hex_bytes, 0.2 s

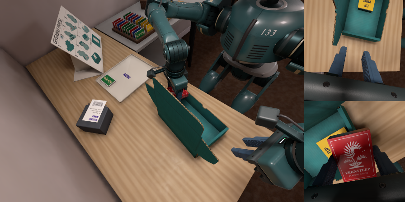R 37 489 360, 0 100 1, -34 -1 94, 65. L 175 363 93, -23 91 35, 82 0 57, 30. Base. Camera 617, -10 83 55, 99 12 0

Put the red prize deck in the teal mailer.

82354F87980680454B7F1800800800800800800B99800800800
